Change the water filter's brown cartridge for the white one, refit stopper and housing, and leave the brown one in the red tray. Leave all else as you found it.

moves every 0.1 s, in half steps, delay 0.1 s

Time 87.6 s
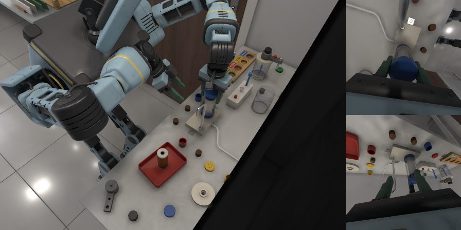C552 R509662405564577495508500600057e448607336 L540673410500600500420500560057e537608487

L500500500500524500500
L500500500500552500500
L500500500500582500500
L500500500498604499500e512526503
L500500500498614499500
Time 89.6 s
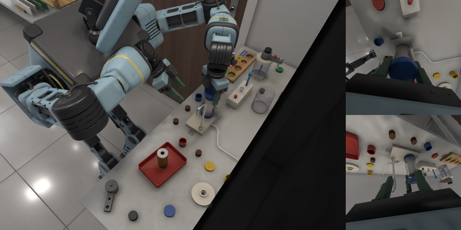C552 R510662405564577495508500600057e448607336 L540674411501600500530500405057e544624488

L496498498501592503500
L498498499502566501500e503510499
L498498499500542500500
L498498499500528500500
L498498499500522500500
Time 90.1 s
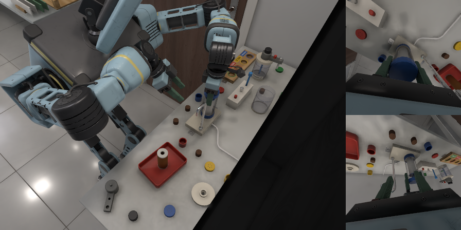C552 R510662405564577495508500600057e448607336 L540674410500600500466500406057e544627487

L498498499500522500500
L498498499500522500500
L498498499500520500500
L498498499500516500500
L498498499500512500500
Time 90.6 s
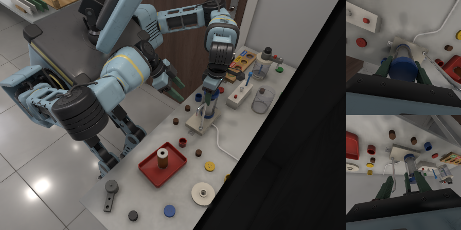C552 R510662405564577495508500600057e448607336 L540674410500600500449500414057e544627487

L498498499500508500500
L498498499500508500500
L498498499500508500500
L498498499500508500500
L498498499500510500500
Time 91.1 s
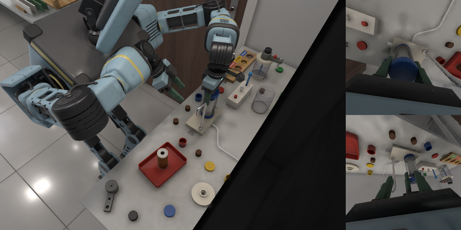C552 R510662405564577495508500600057e448607336 L540674410500600500444500417057e545628487

L498498499500510500500
L498498499500508500500
L498498499500508500500e502508496
L498498499500510500500
L500500500500500500500
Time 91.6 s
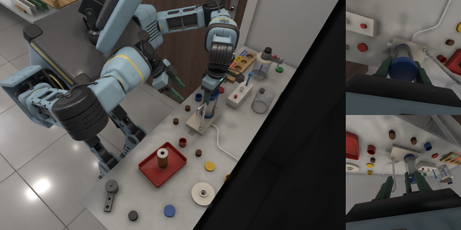C552 R510662405564577495508500600057e448607336 L540674410500600500440500420057e545628487

hold
hold
hold
hold
L500500500500498500527
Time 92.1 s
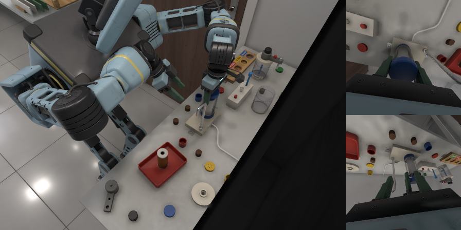C552 R509662405564577495508500600057e448607336 L540674410500600500440500420057e545628487

hold
hold
L500500500
hold
hold
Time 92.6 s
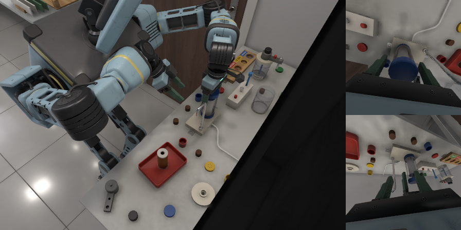C552 R509662405564577495508500600057e448607336 L540674410500600500441500420084e545628487

L500488500
L500472500
L500450500
L500434500
L505426504
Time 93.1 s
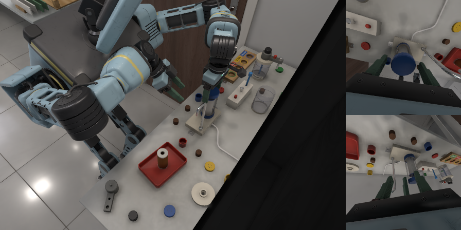C552 R509662405564577495508500600057e448607336 L540666410500600500441500419084e544625487

L509430513e485454508
L520446529e486462525
L528462540
L525480536e494488532
L519488526e492484527
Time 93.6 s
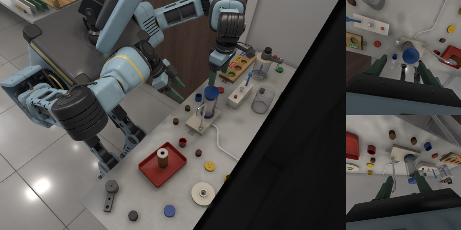C552 R509662405564577495508500600057e448607336 L544651417500600500441500419084e541616491

L509494513e493488514
hold
hold
L500500500
hold
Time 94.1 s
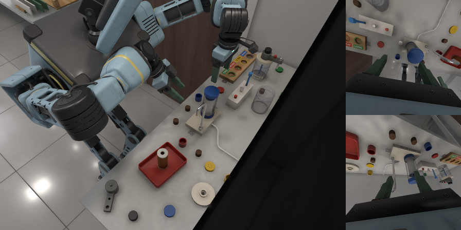C552 R509662405564577495508500600057e448607336 L546650420500600500441500420084e540614494

hold
hold
hold
hold
hold
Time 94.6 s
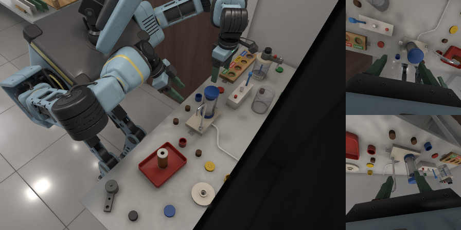C552 R509662405564577495508500600057e448607336 L546650420500600500441500420084e540614494

hold
hold
hold
hold
hold
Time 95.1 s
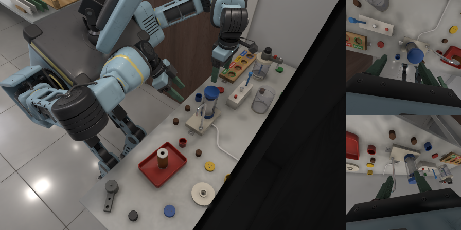C552 R509662405564577495508500600057e448607336 L546650420500600500441500420084e540614494

hold
hold
hold
hold
hold
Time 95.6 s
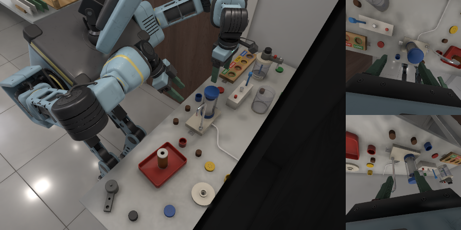C552 R509662405564577495508500600057e448607336 L546650420500600500441500420084e540614494

done
